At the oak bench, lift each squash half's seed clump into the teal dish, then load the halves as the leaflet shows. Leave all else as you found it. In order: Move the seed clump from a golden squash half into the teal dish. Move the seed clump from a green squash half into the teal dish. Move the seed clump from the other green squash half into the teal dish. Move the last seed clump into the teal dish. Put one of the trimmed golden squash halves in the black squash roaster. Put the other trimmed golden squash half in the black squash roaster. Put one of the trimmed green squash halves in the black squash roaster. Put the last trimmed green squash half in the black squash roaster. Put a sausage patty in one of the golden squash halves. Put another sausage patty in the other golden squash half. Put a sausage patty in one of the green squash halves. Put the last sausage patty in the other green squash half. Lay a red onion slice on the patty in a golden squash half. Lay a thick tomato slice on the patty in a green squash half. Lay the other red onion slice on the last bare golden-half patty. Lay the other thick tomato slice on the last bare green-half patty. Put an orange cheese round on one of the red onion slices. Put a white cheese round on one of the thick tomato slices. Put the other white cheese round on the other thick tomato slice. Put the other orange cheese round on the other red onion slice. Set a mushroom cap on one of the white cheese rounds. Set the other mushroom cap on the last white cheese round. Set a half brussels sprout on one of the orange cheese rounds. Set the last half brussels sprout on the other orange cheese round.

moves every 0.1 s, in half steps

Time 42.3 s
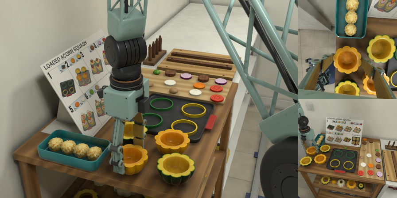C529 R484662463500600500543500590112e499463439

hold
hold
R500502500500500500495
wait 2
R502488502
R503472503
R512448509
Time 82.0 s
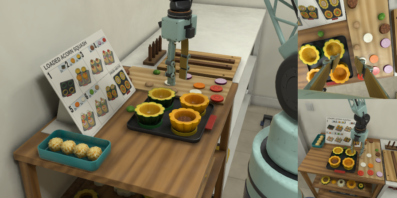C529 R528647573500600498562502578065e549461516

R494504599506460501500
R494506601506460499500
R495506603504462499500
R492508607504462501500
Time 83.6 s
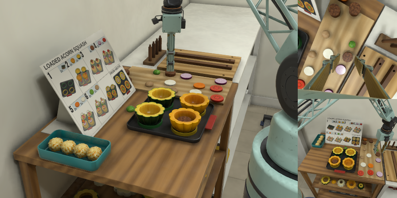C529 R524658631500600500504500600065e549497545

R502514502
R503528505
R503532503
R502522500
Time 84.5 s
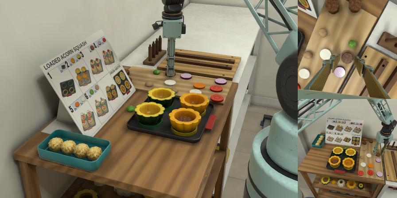C529 R525664632500600500504500600065e549500548

R500502500
hold
hold
hold
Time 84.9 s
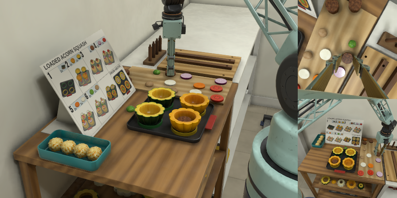C529 R525664632500600500504500600049e549501548

hold
hold
hold
R501488496500500500497
R502474490
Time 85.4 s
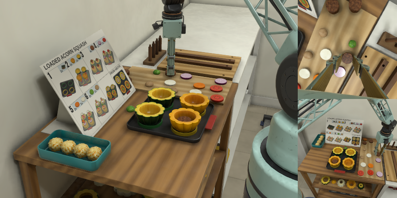C529 R525663631500600500504500600048e549500547

R507462471
R510460447
R516462420
R520464402
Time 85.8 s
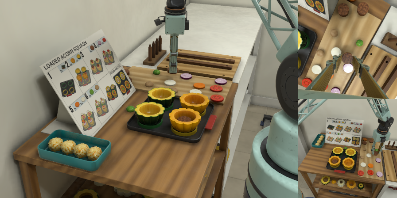C529 R527655619499600501504499600048e550488541

R524470395
R524476393
R522480390
R522482390
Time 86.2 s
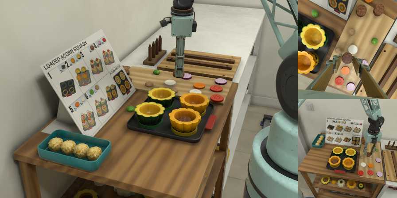C529 R532651597499600502504498600048e553473529

R522484390
R522486390
R523488388
R524490391
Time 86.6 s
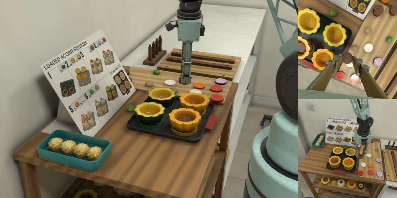C529 R537648574499600502504498600048e554461519

R524492391
R524498393
R520508400
R518518418
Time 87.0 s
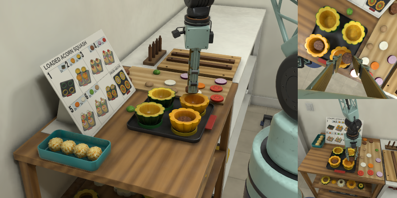C529 R542648553499600502504498600048e555454511

R512530447
R506536475
R499532494
R498520500
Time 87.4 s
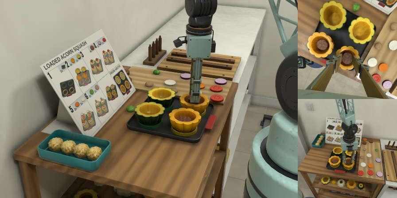C529 R543654548500600500504500600048e554457514

R500508500
hold
hold
hold
R500500500500500500517
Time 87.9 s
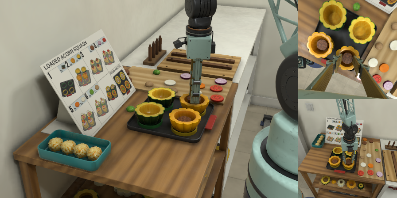C529 R543655548500600500504500600048e554458515

hold
hold
hold
hold
R500500500
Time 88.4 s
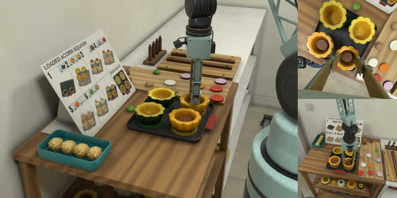C529 R543655548500600500504500600065e554458515

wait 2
R495486505
R489474514
R473468531500496500500
R458472552500490500500
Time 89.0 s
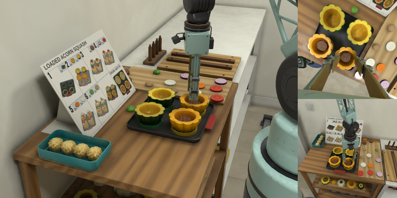C529 R540651551500600500503500600065e553455512

R442480569500484500500
R435486578500480500500
R430492585500478500500
R428494584502476500500
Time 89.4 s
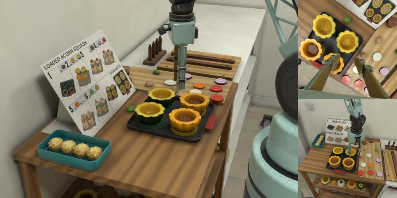C529 R527647566501600499490501599065e547459514

R430498585503474503500
R428500582503472503500
R430502585503472503500
R428502584503472503500
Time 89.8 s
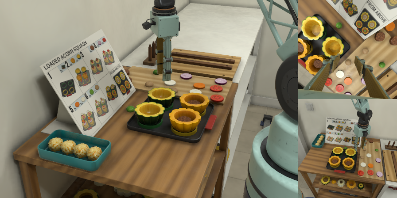C529 R513647584501600498471502596065e540467520

R430502585503470503500
R430506585503470503500
R430506585503470503500
R430508585503472503500
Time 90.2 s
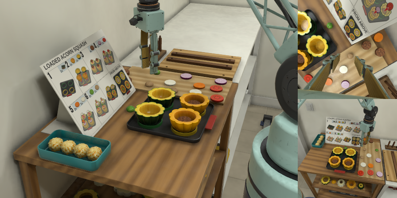C529 R498647601501600498451502587065e533479527

R428508584505474503500
R428512584505474503500
R430514583505476503500
R432518583503478503500
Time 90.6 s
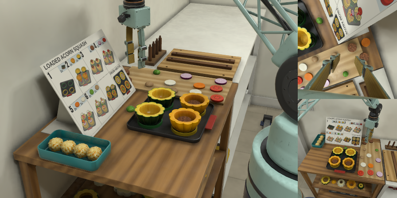C529 R484648618501600498436502577065e525494534

R435524578503482503500
R441528571505486503500
R456534552505492503500
R472536535
